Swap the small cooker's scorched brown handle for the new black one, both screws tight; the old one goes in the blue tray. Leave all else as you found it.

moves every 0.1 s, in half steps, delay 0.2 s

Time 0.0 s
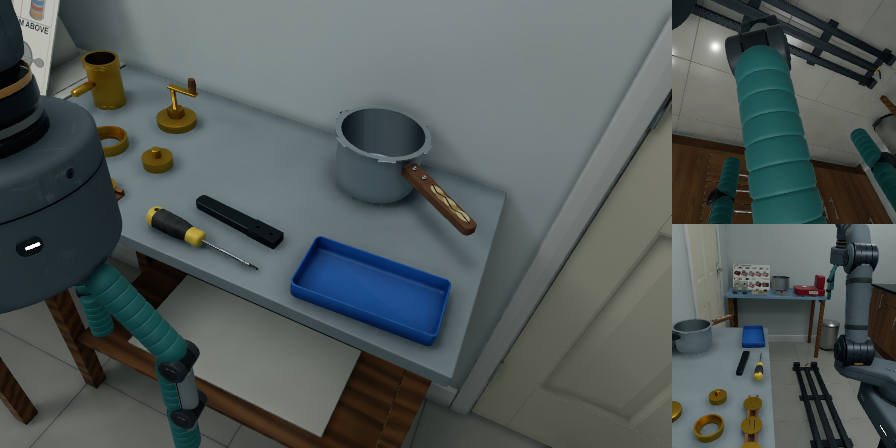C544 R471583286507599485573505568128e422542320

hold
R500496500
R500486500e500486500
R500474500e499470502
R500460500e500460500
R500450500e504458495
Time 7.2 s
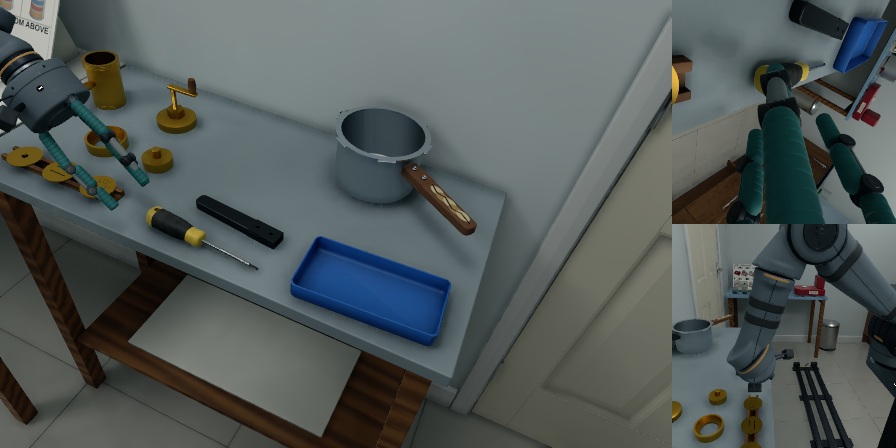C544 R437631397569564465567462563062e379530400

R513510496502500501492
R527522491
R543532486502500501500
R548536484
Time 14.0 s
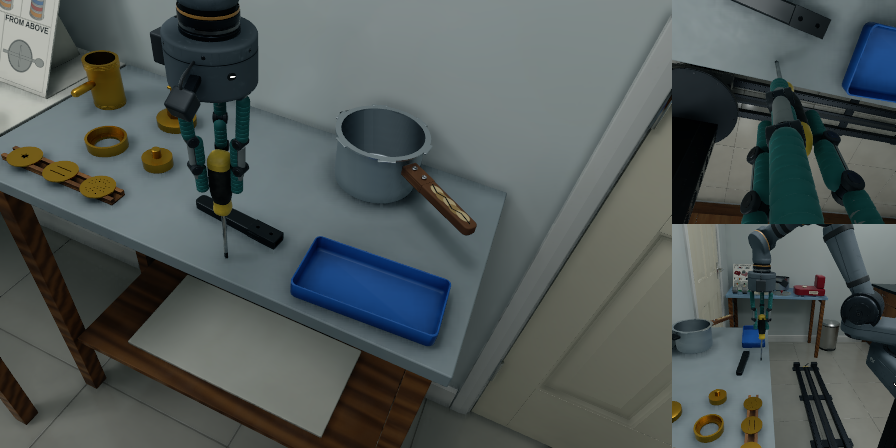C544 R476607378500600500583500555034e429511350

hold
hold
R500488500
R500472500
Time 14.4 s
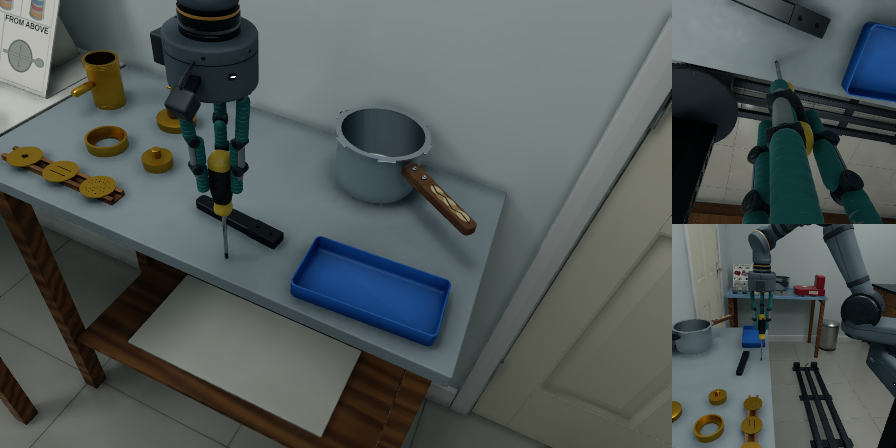C544 R476607378500600500583500555033e429511350

R500450500
R500438500
R500438500
R500450500
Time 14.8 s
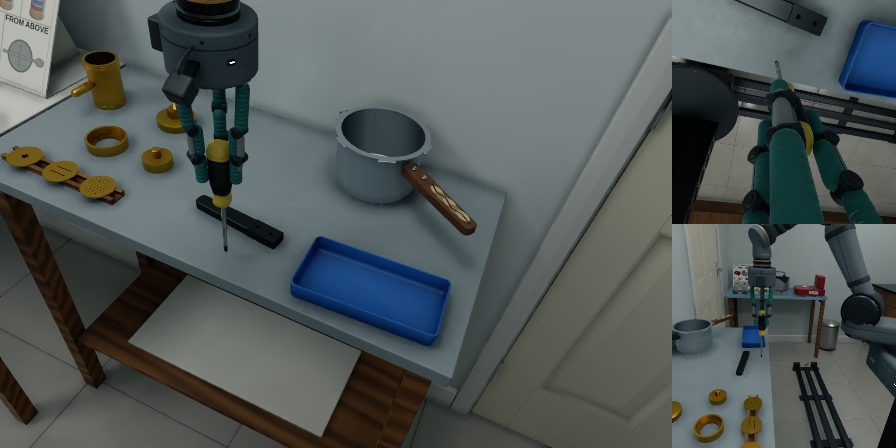C544 R476602378500600500583500555033e428510349

R500470500
hold
hold
hold
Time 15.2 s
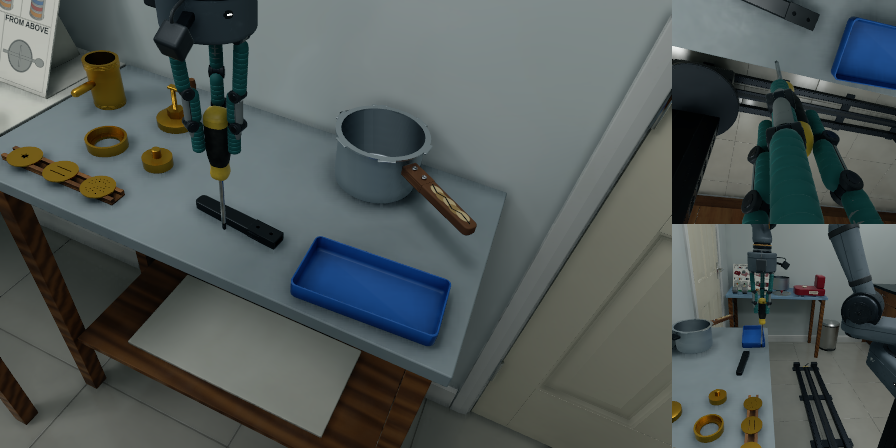C544 R476591378500600500583500555033e426509348

hold
B500494500
B500485500
B500473500
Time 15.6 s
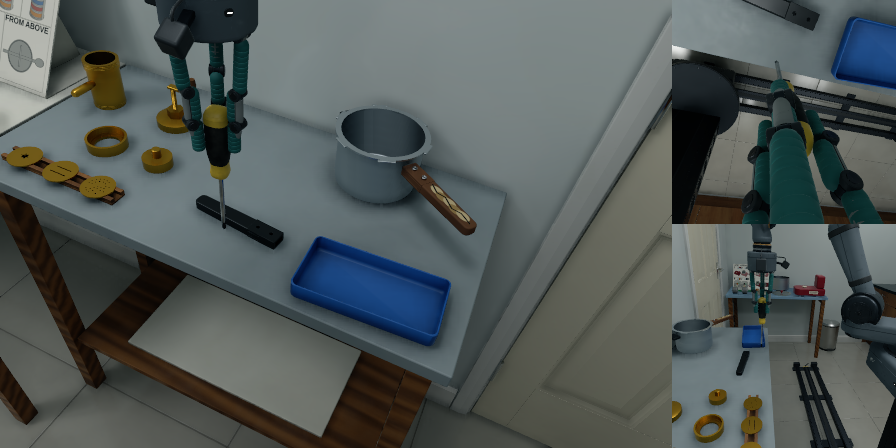C544 R476591378500600500583500555033e426509348

B501462500
B501453500
B500446501
B500440501
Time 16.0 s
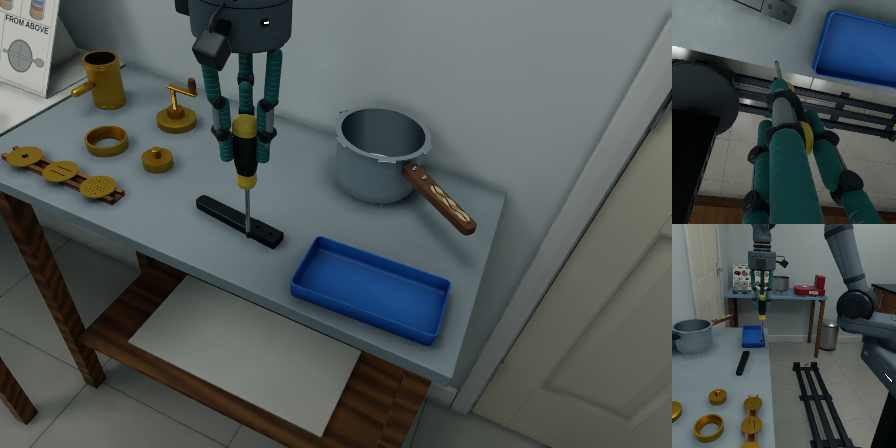C544 R488591373500600500583500555033e436509344

B501435501
B501433500
B501433500
B501434500
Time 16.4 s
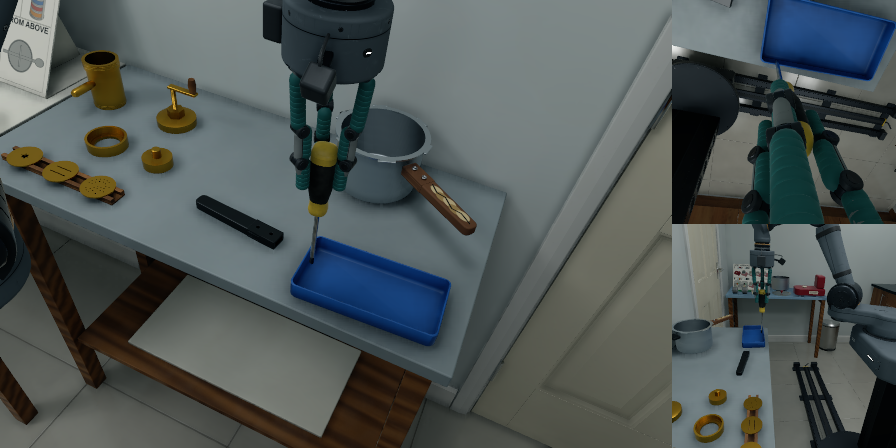C544 R512591362500600500583500555033e459509334

B500438501
B500444501
B501450500
B500458500
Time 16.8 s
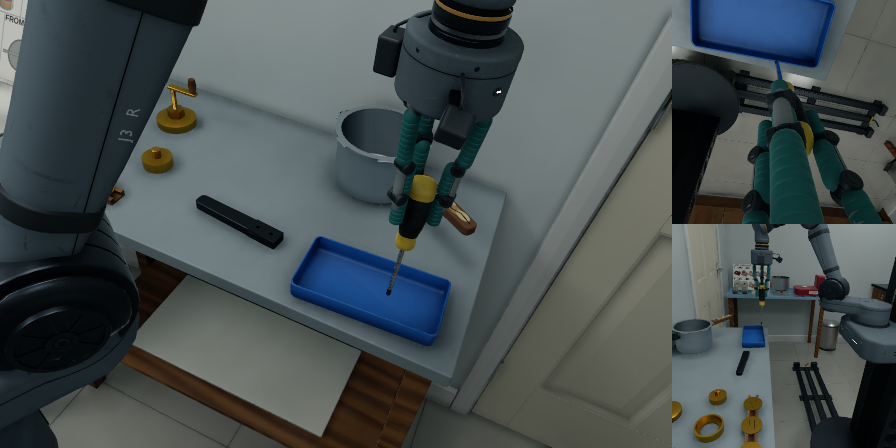C544 R538591351500600500583500555033e485509322

B500468500
B501479500
B500490500
hold
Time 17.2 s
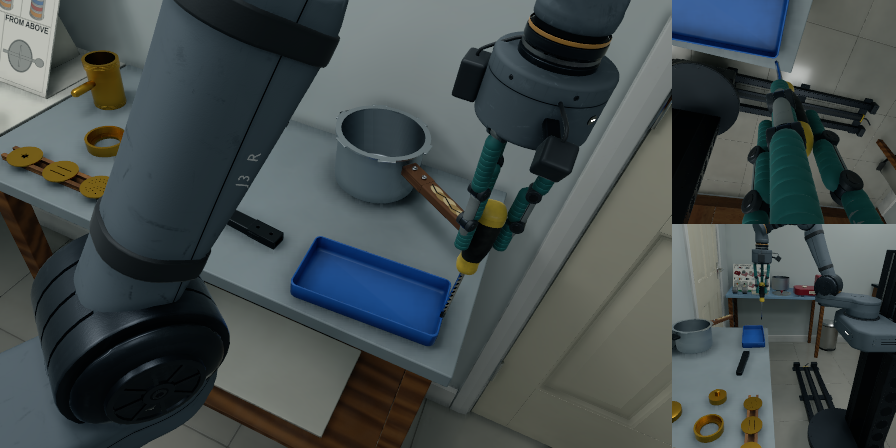C544 R554591344500600500583500555033e502509315

hold
hold
hold
hold
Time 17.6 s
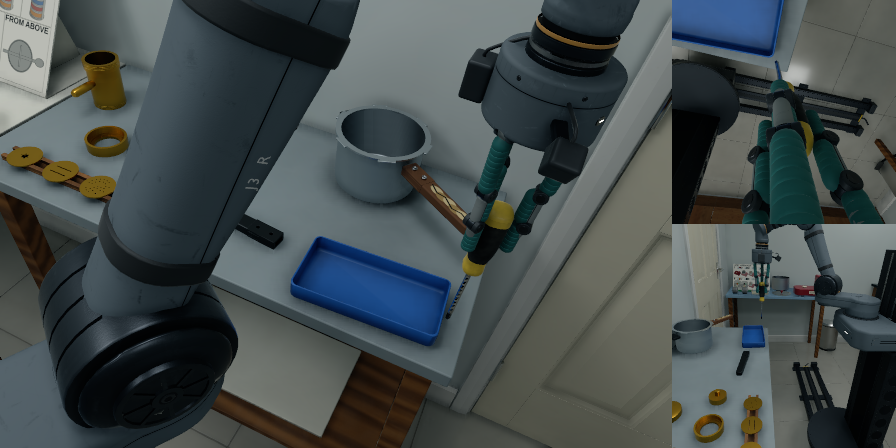C544 R554591344500600500583500555033e504509314

hold
hold
R497496510501526498500
R494492520503556499500
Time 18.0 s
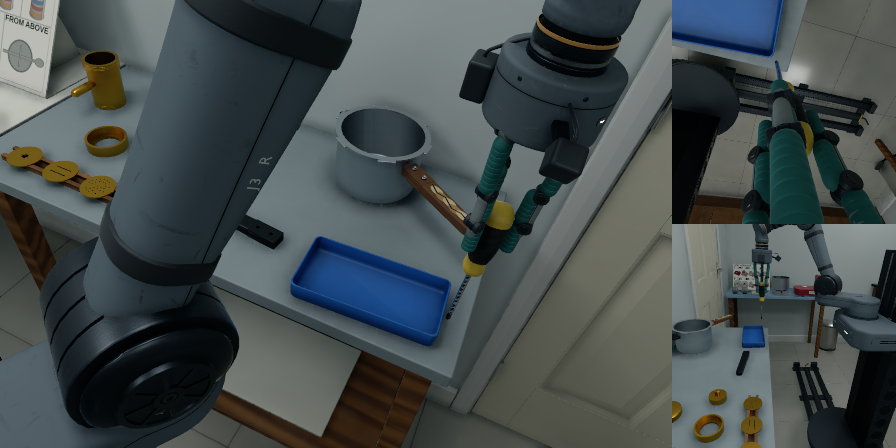C544 R554591344500600500583500555033e504509314

R492488529503580499500
R489488535505596498500
R490488537505604498500
R490486537506606501500
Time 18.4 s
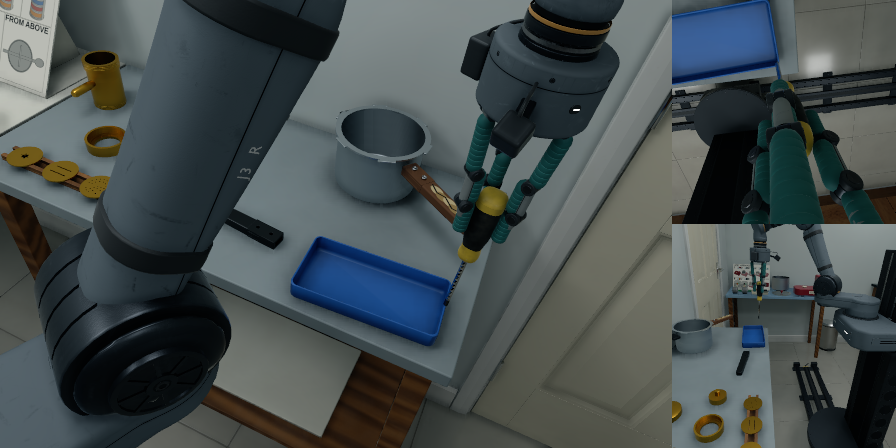C544 R553589349501600502599499513033e503509316

R490486537508606502500
R490488537508606502500
R488488537510606503500
R488486537510606503500
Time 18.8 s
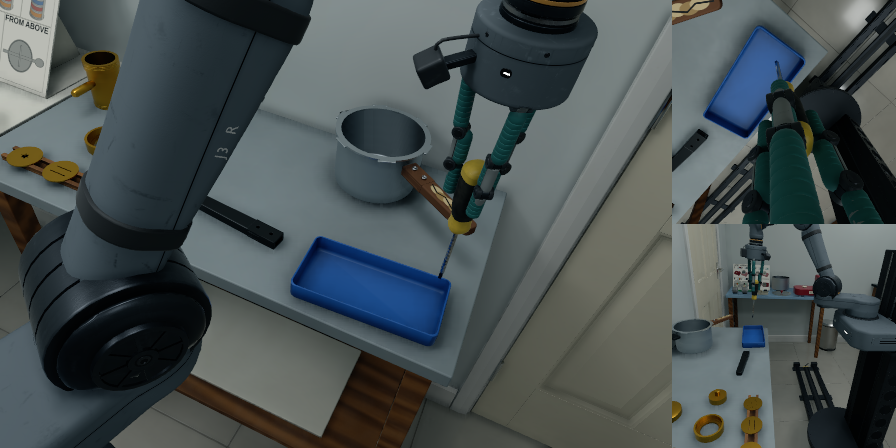C544 R551587357503600505579500439033e499510321

R488486537510606503500
R488486537511606505500
R487488538512606506500
R489488539512606508500
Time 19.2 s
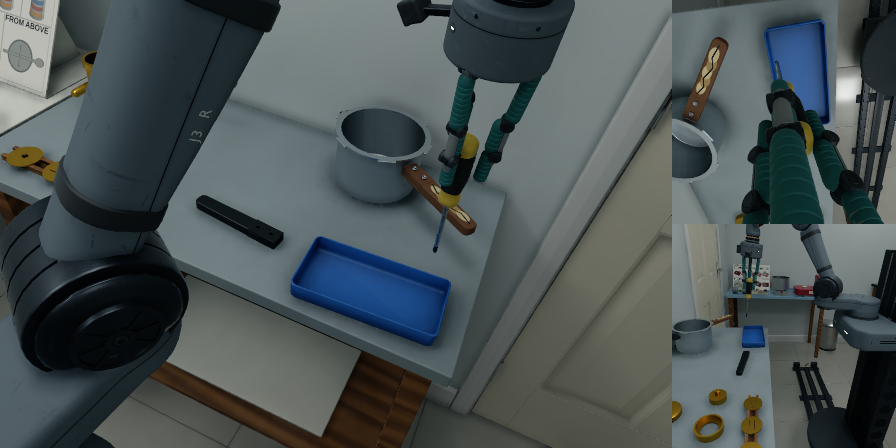C544 R549584364506599508521507403033e495510325

R490488537512606508500
R488488537513606509500
R487488538515606510500
R487486538515606510500
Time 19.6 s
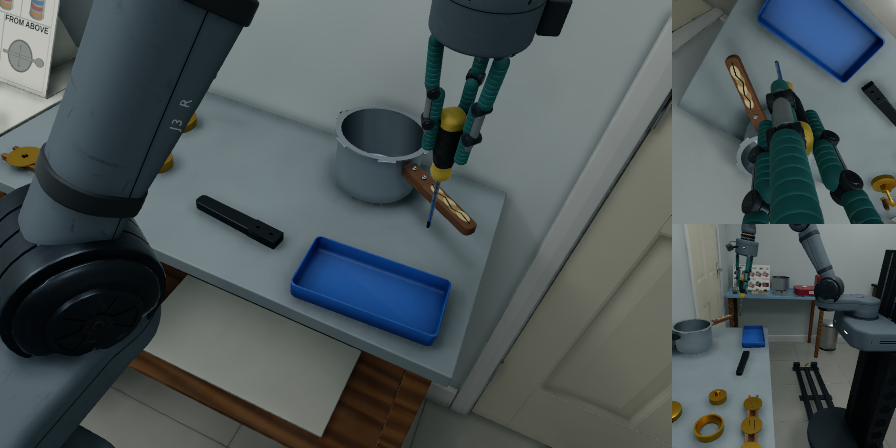C544 R546581373508599512438514423033e492512330

R487488538514606512500
R487488538516604513500
R489488539518604514500
R490488537517602515500
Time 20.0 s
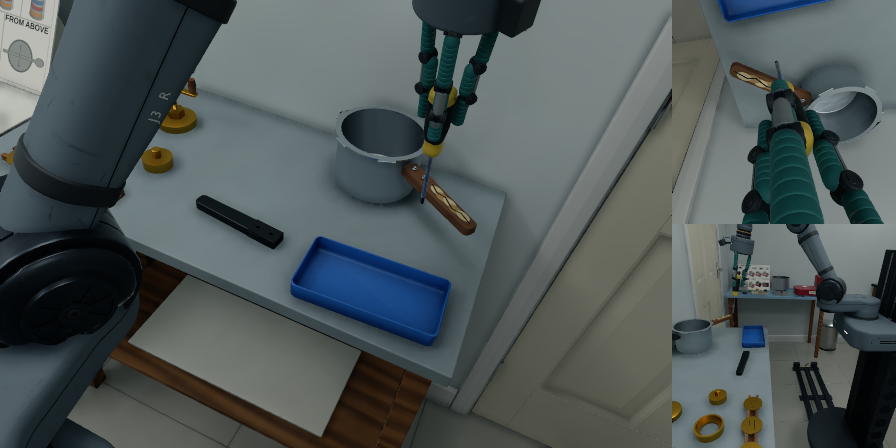C544 R543579381511598515401512492033e489514334

R491490531513588514500
R493492526511566510500
R495494513506538505500
R498498504
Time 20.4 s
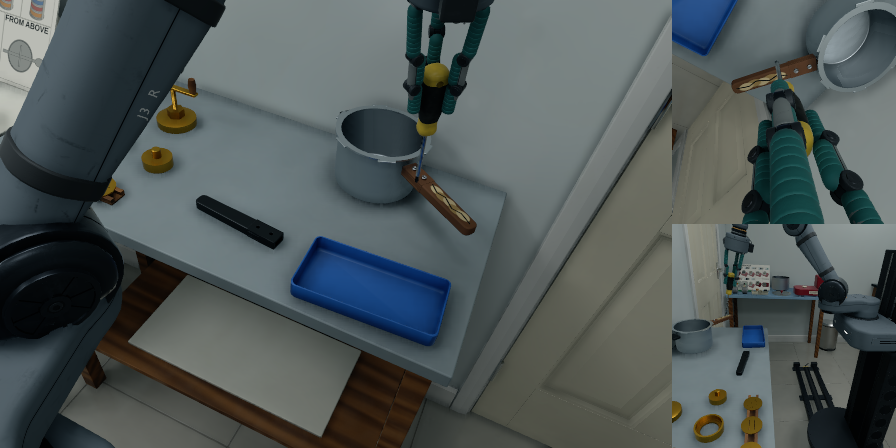C544 R541576389513597518418500558033e487516339

hold
R500500500502500501500
hold
hold
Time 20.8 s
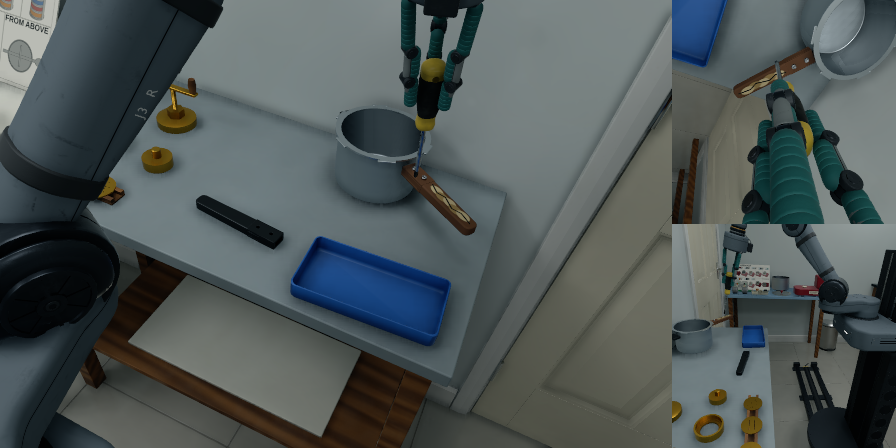C544 R541576390513597518425498566033e486517340

R506506510500506500500
R513512522501512503500
R522518536501516503500
R526522542504520502500
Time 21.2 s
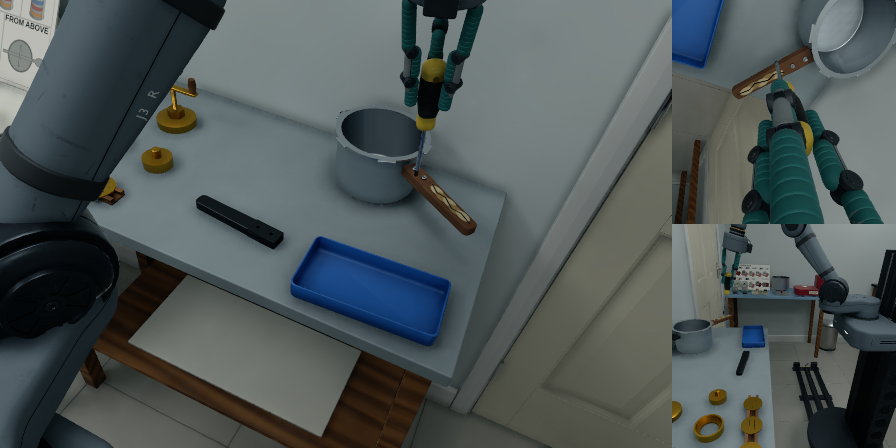C544 R542577391513597519428497569033e487517340

R522520536504518502500
R517514529504514502500
R510512516
R505514507503502499500
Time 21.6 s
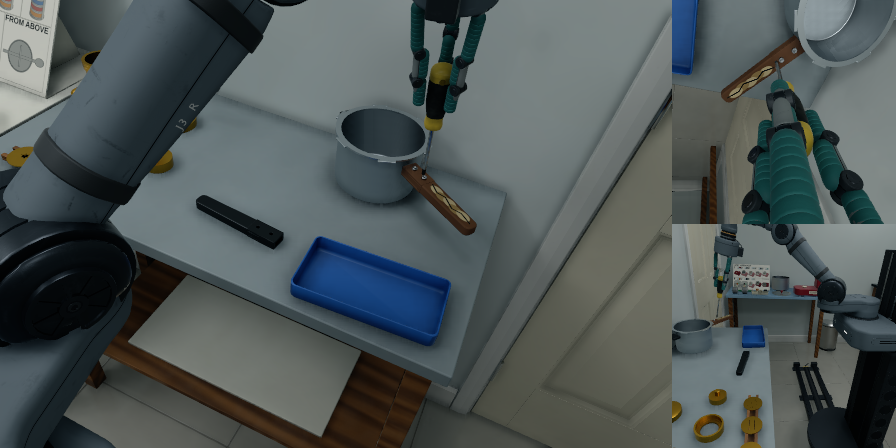C544 R546581399514597518437495578033e494524347

R501514503
R500514500499492497500
R499510497493454492500
R499506497488414485500
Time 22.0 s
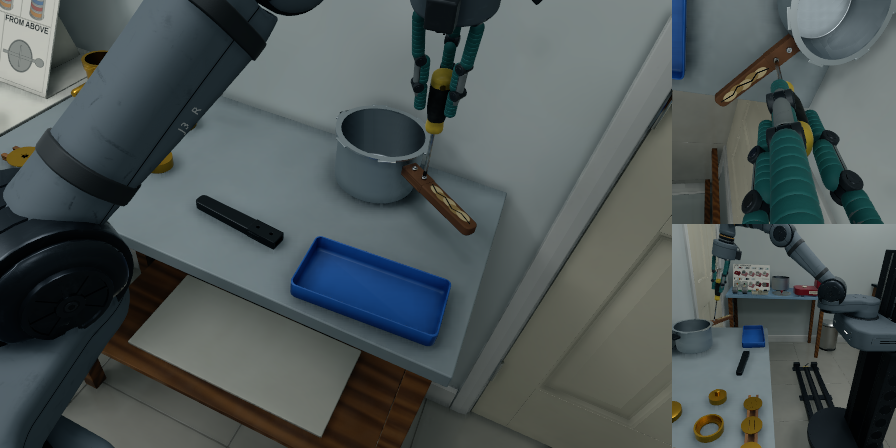C544 R547584401514597519438494579033e495526348

R500508500483394480500
R500506500482390477500
R500506500482388477500
R503506499483388480500
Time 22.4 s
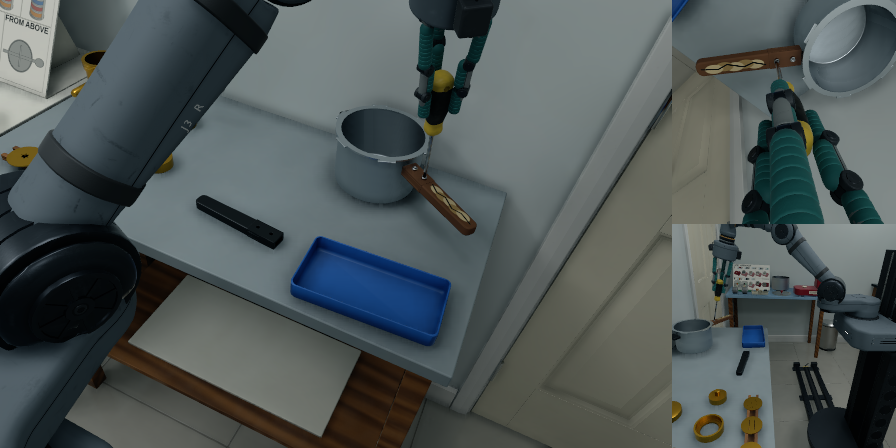C544 R547585400514597519404509527033e495524347

R503506499483390480500
R502506501483390480500
R500504500484390478500
R500506500484388478500
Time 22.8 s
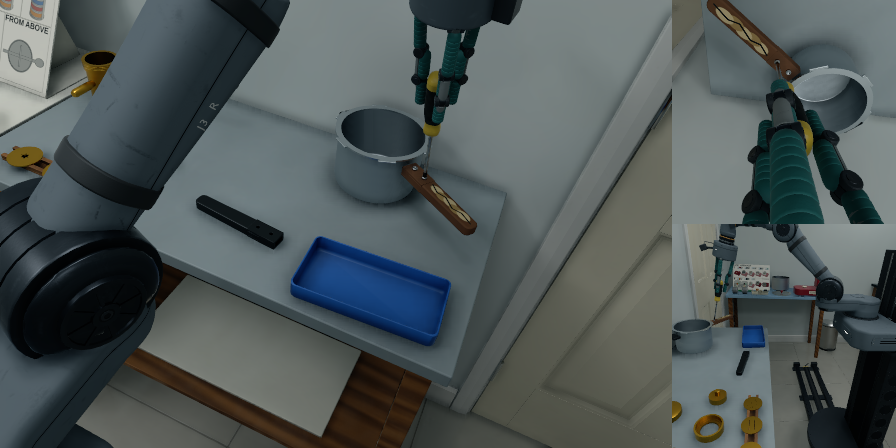C544 R547585400514597519418522447033e496522345

R500506500483388480500
R502504501483396480500
R500506500488434489500
R500506500495476497500
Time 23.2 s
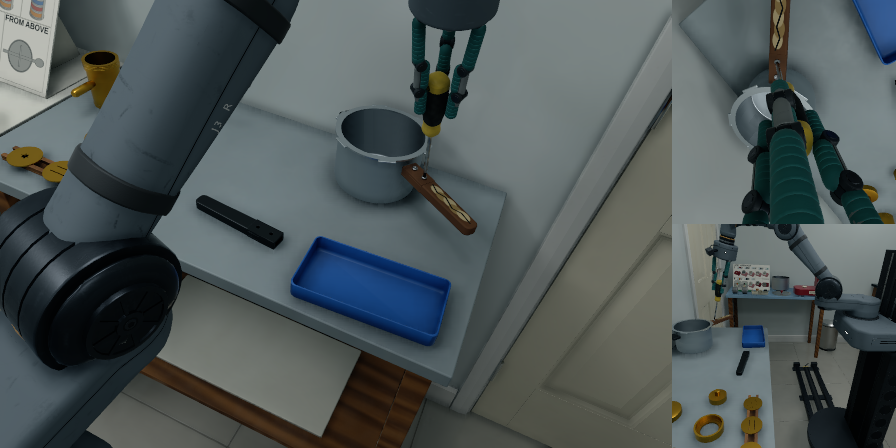C544 R547585401515597519488521403033e497520343

hold
hold
R500506500493460492500
R500504500488418485500
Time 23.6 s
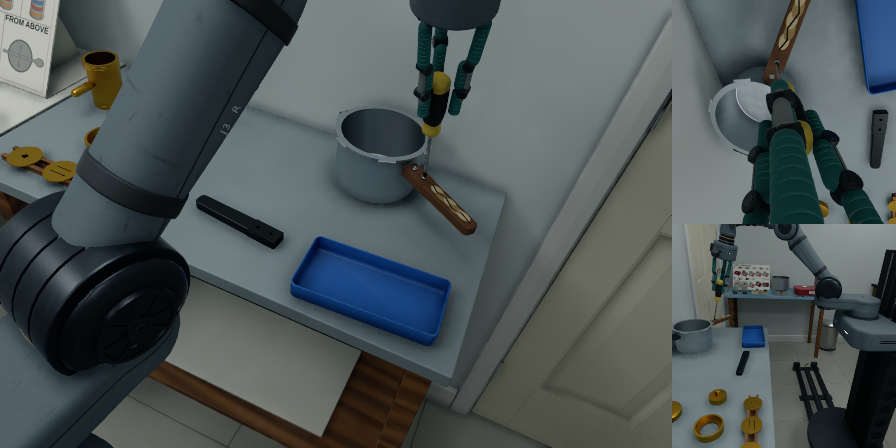C544 R548585401514597519508518402033e498520343

R500504500484402483500
R500506500484402483500
R498506499485402481500
R498506499485400481500
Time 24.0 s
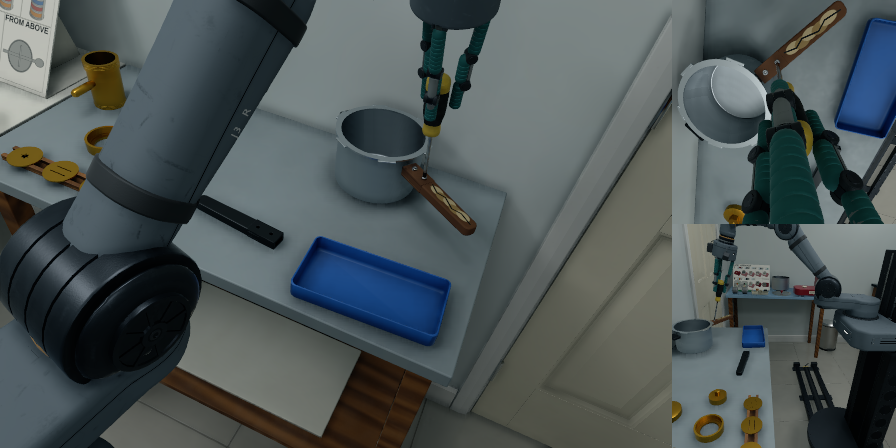C544 R548585401514597519561506421033e499520342

R501506498485400481500
R501504498484400483500
R500504500483400480500
R500504500483402480500
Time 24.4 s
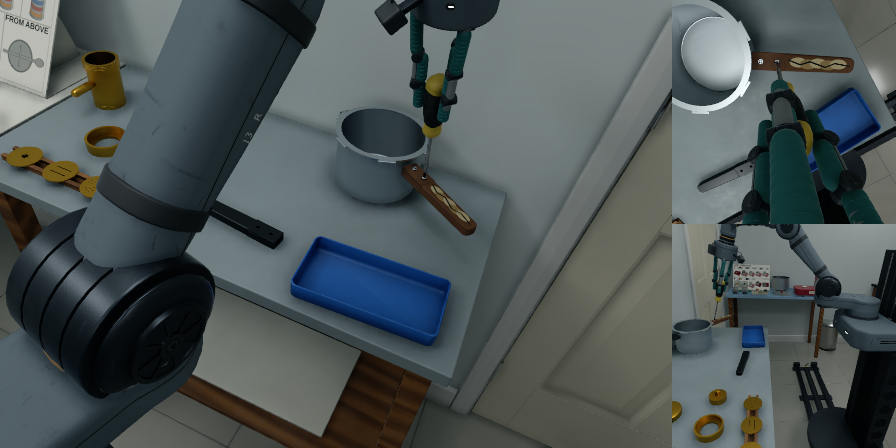C544 R547585400514597520598489483033e501519340

R500504500483402480500
R503504499485400481500
R503504499485400481500
R502506501486402479500
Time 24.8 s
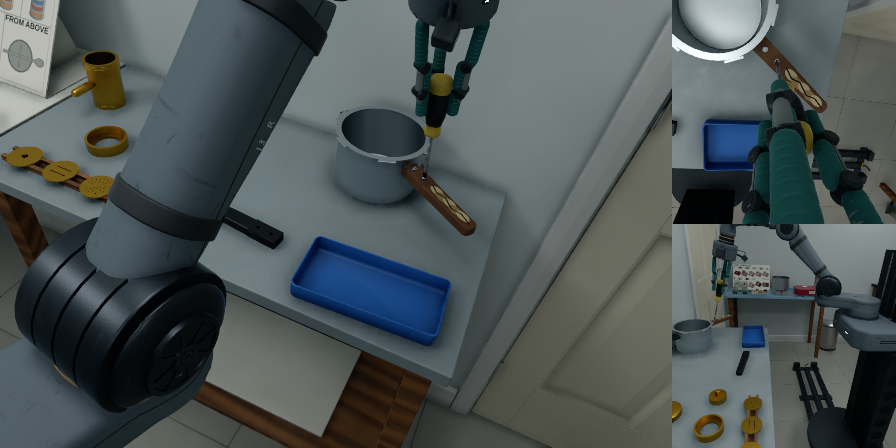C544 R547585401514597519581478555033e502520340

R500504500486400479500
R502504501487408482500
R502504501490442488500
hold
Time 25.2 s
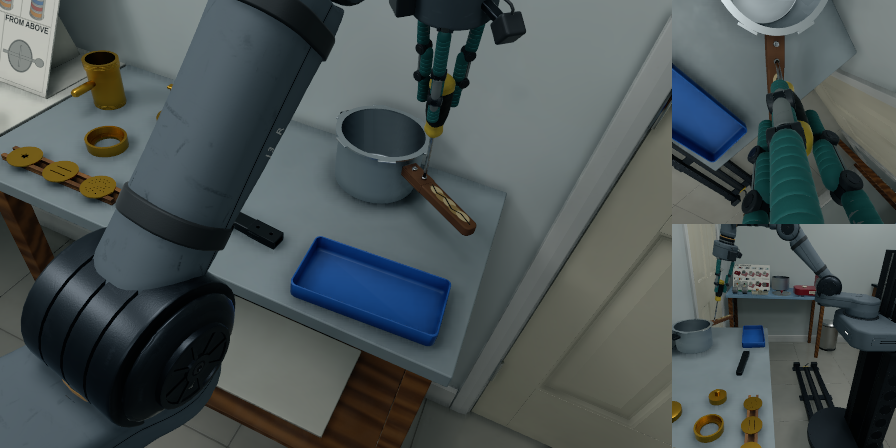C544 R547585400514597519519478596033e504520338

hold
hold
R502496501499500502500
R503490499501508503500
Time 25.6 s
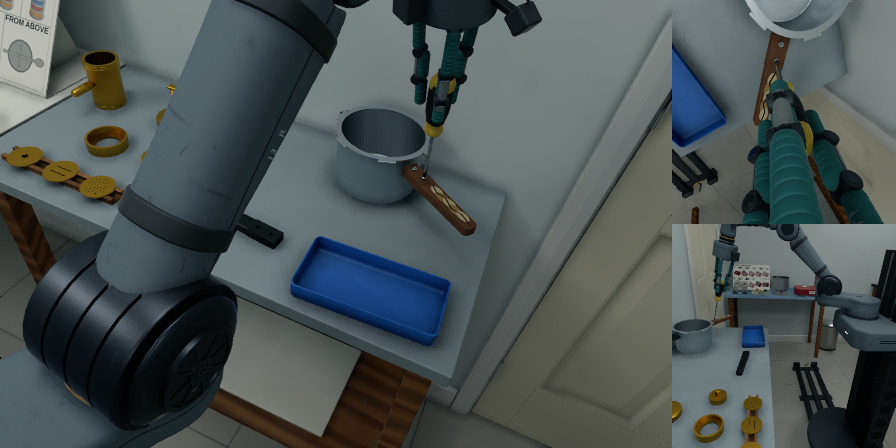C544 R547585400515597519502481598033e504520338

R503488499506548510500
R500492500512588515500
R500498500515608519500
R500500500516612522500
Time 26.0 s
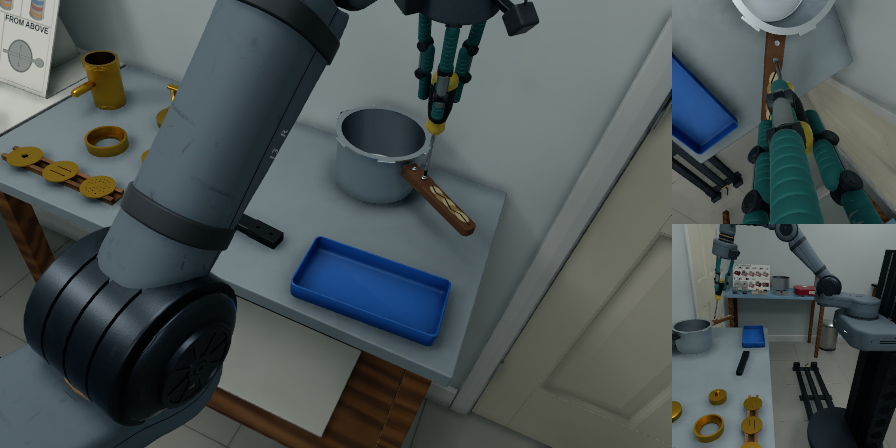C544 R548583400514597519526478594033e504521339

R500500500516612522500
R500500500516610522500
R499500502516610522500
R500498500516612522500
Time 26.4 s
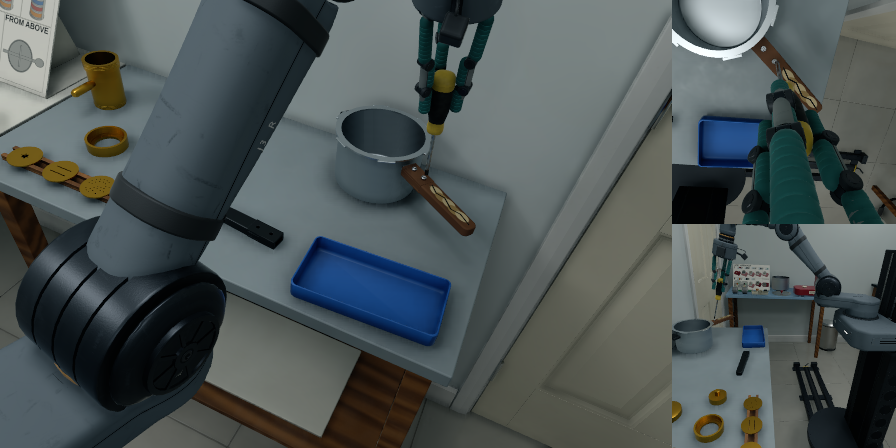C544 R548583400514597519589479541033e503520340

R500498500516612522500
R500498500516612522500
R500500500516612522500
R500500500516612522500
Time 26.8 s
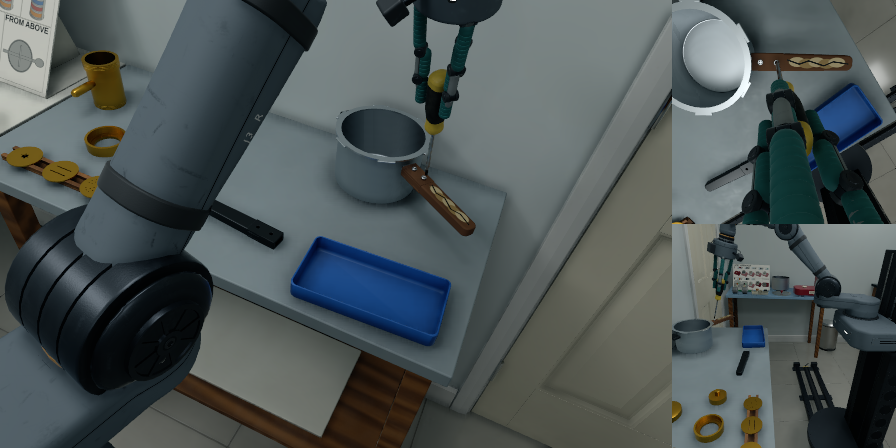C544 R548583400514597519591495460033e501520341

R500500500514612521500
R500500500514612521500
R500500500517612520500
R500498500517612520500
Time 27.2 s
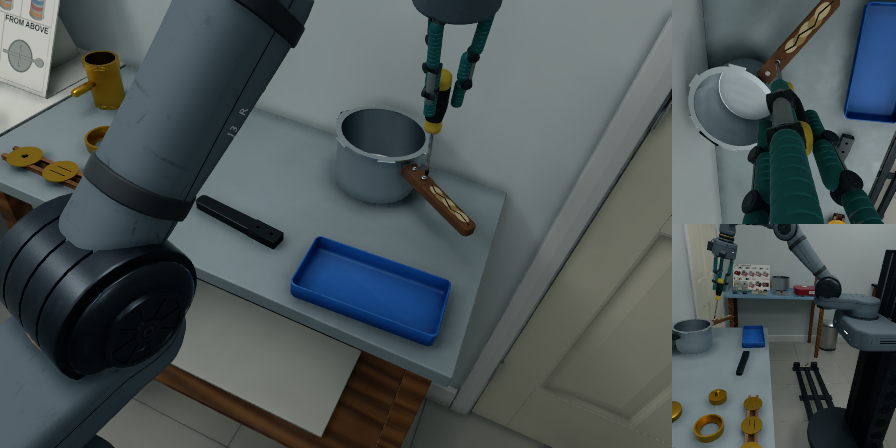C544 R548583400514597518531513406033e499520343

R498498499516612522500
R500500500514612521500
R502502501514612521500
R500500500516610522500
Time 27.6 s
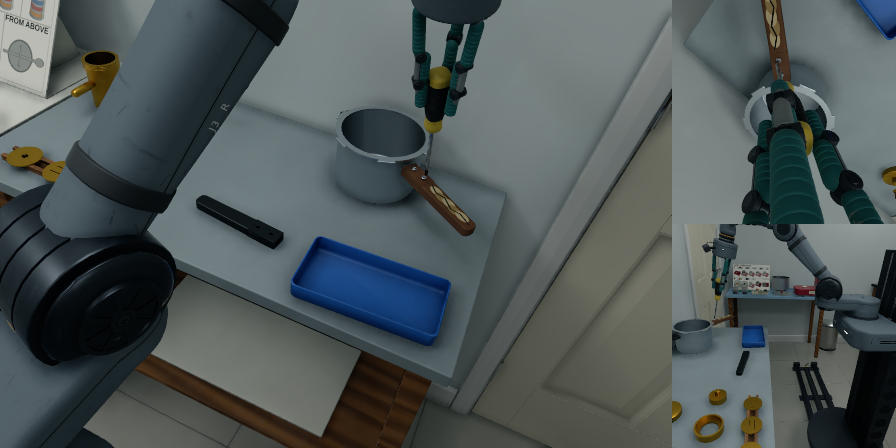C544 R547583400514597519448523418033e497521344

R500498500517612520500
R500498500516612522500
R499500502516612522500e495520513
R500502500514612521500
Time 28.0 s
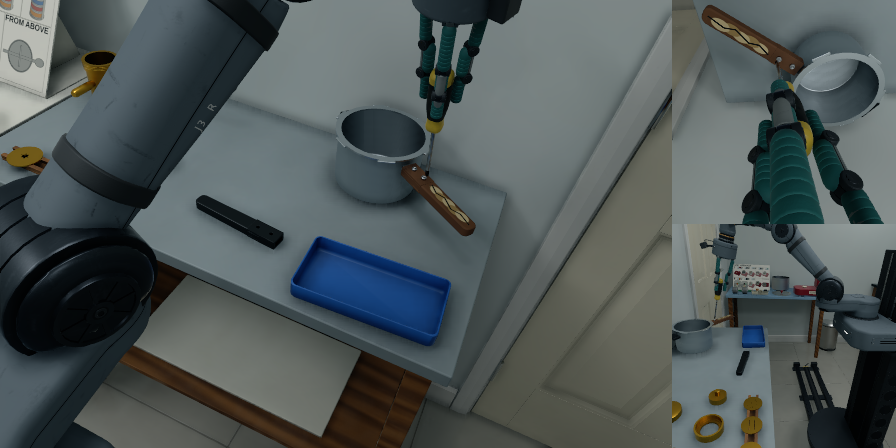C544 R548583400514597518402517486033e496523346

R498500499514612521500
R500500500515604519500
R501506498509564514500
R498512499503516504500
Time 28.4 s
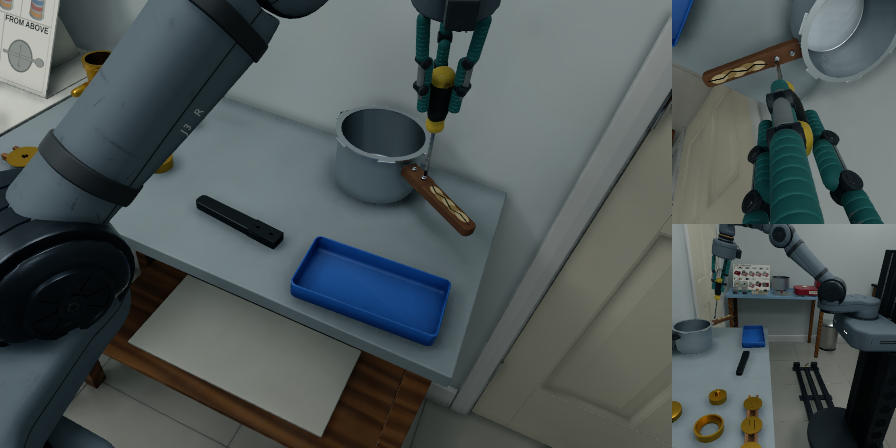C544 R548583400514597518423499564033e495527349

R498510499493458492500
R497506496487412482500
R501506498483392480500
R503506499481388479500
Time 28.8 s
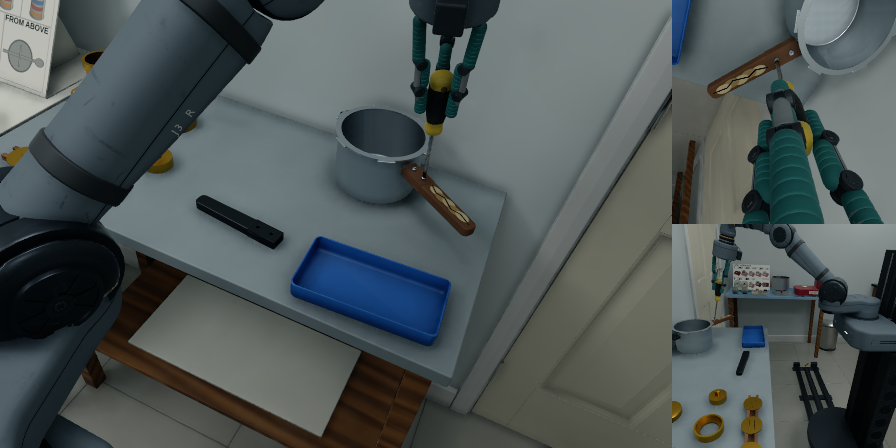C544 R547584400514597519421500561033e494527349

R503506499482388477500
R503506499482388477500
R503506499482388477500
R503506499482386477500
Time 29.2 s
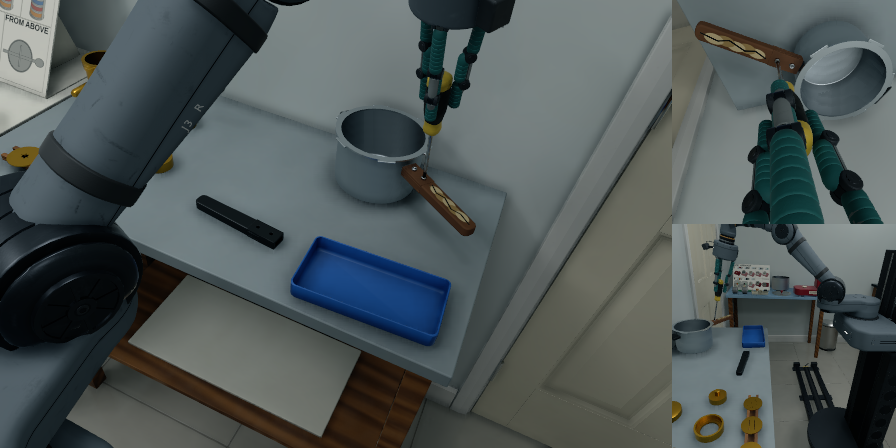C544 R547584400514597519403518483033e494524347

R503504499482388477500
R502504501482388477500
R502504501483388480500
R502504501483388480500
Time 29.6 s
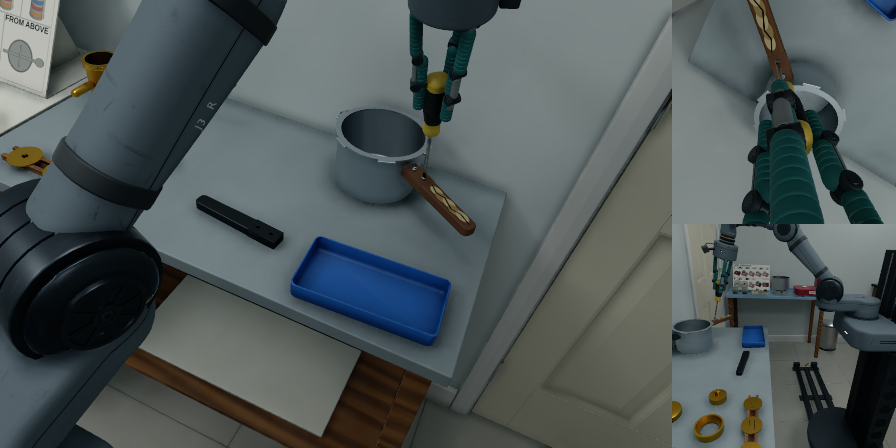C544 R547585400515597519452524415033e495521345

R501504498483388480500
R500504500482386477500
R500504500482386477500
R501504498481388479500
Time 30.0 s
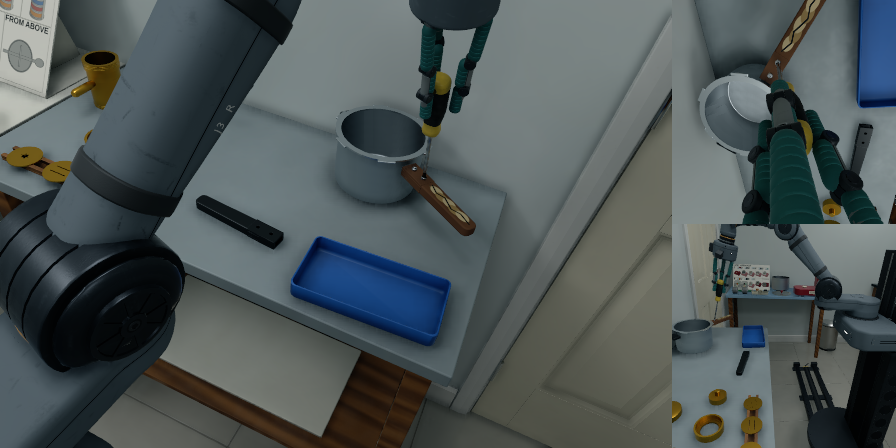C544 R547584400515597519534513407033e497520343

R501504498481388479500
R501504498481388479500
R502504496482388477500
R502504496482388477500
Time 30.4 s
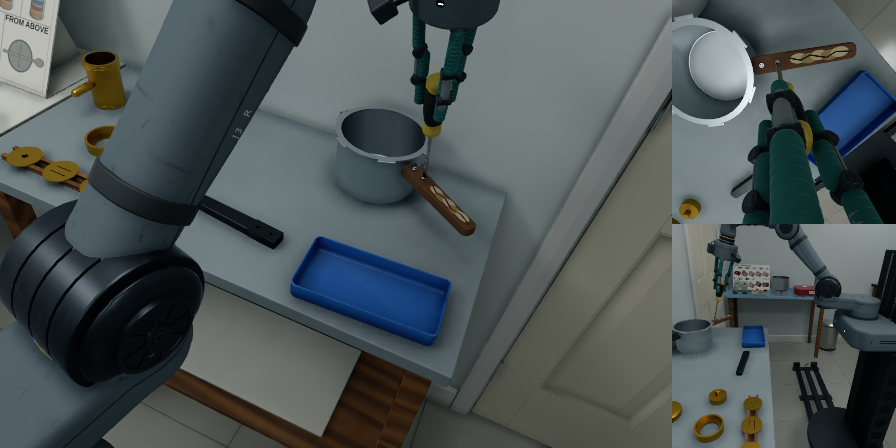C544 R547584401514597520593494463033e499519341

R503504499482388477500
R503504499482388477500
R503504499482390477500
R502504501482388477500
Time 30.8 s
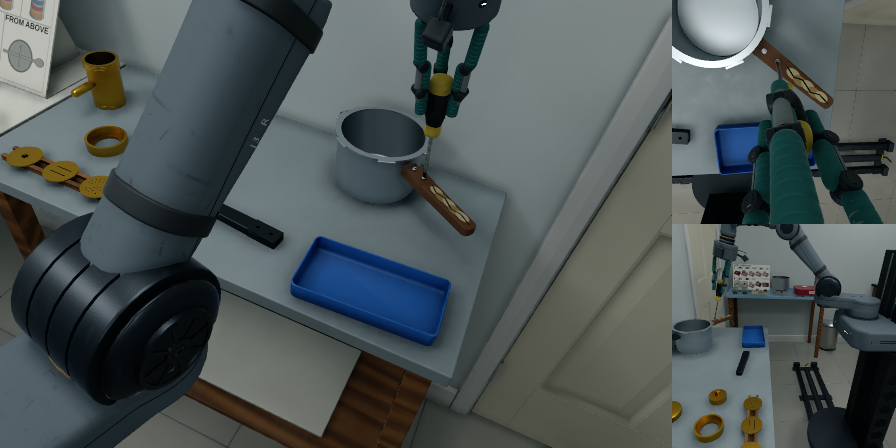C544 R547584400513597519587479545033e502519340

R502504501482388477500
R500504500484396478500
R500504500491434486500
hold
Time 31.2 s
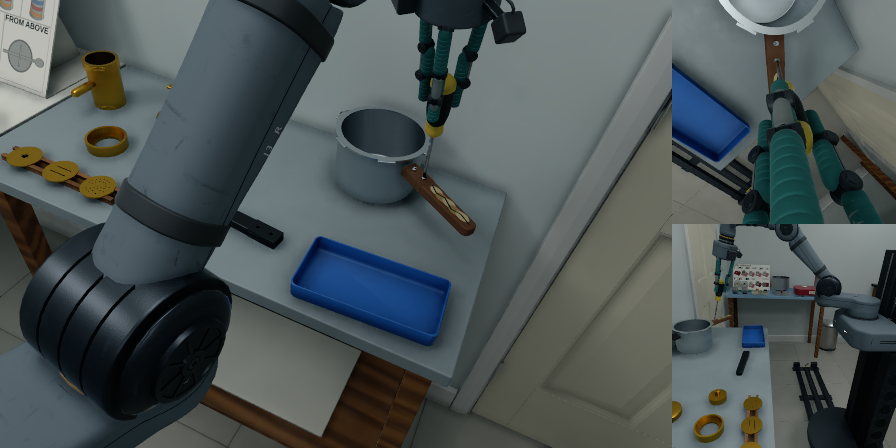C544 R547584400514597518521479595033e504521339

hold
hold
R500496500
R503490499499508502500
R503488499506546510500
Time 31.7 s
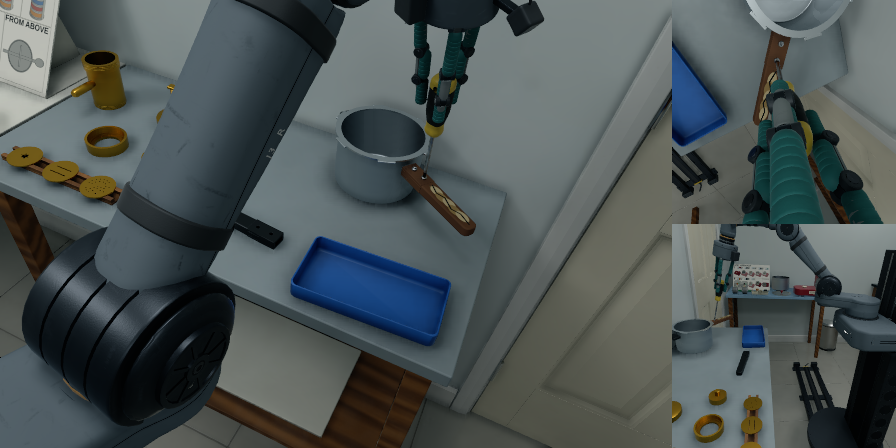C544 R547584400514597519501481598033e504520338

R500494500512588515500
R497498501515608519500
R500500500516612522500
R500500500516612522500
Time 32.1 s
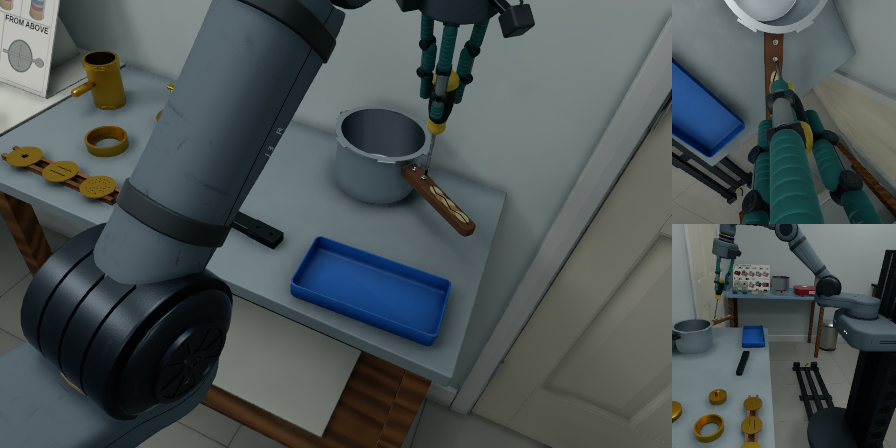C544 R548583400514597518535478591033e504521339

R501498498516612522500
R500498500516612522500
R499500502516612522500
R500500500516612522500
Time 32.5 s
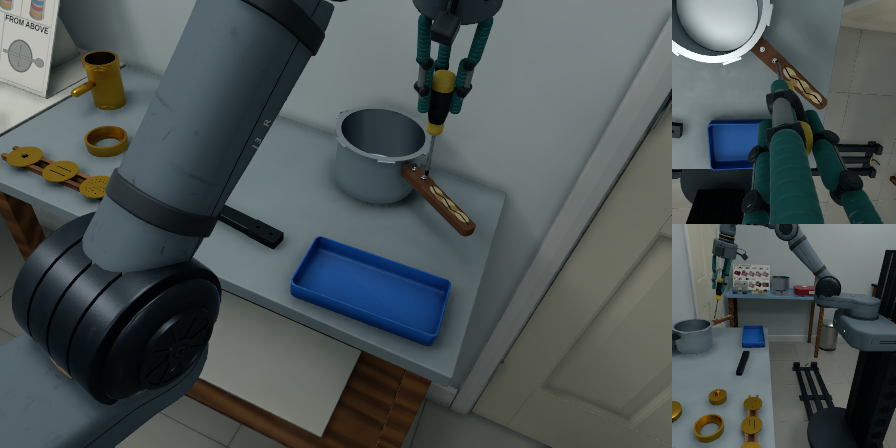C544 R548583400514597519593481532033e502520340

R500500500516612522500
R500498500517612520500
R500500500515612519500
R500500500514612521500
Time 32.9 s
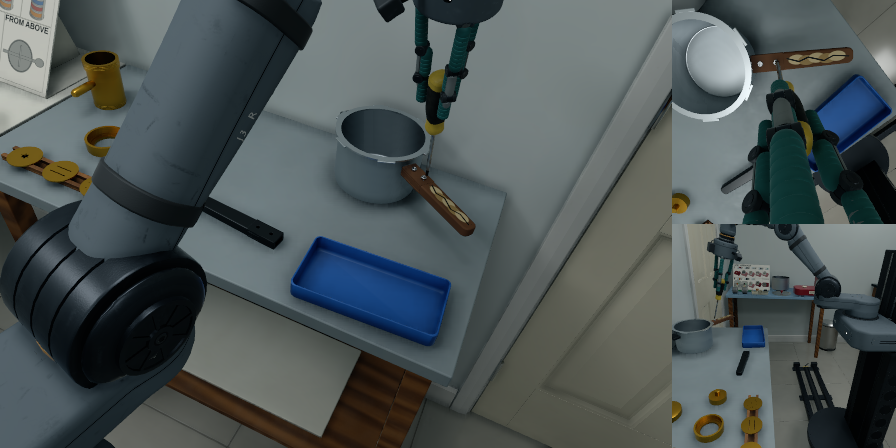C544 R548583400514597519587498450033e500520342

R500500500516612522500
R500500500516612522500
R500498500517610520500
R500498500515612519500e487510516
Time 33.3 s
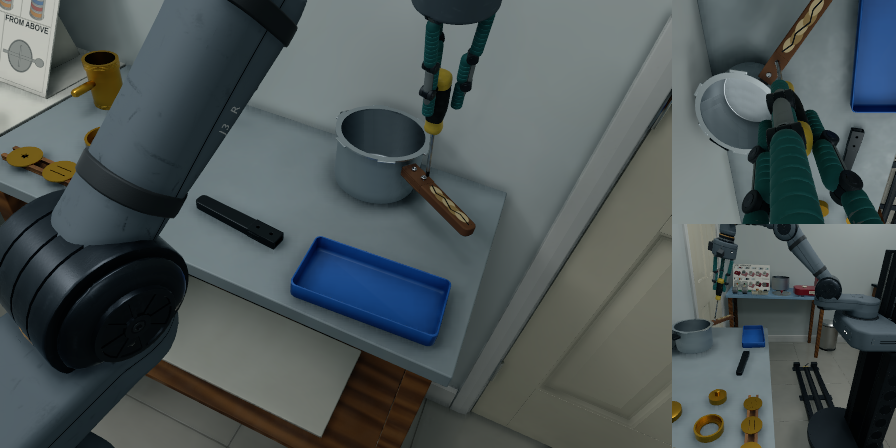C544 R548583400514597519520516403033e498520343

R500500500514612521500
R500500500516612522500
R500500500516612522500
R500498500516612522500
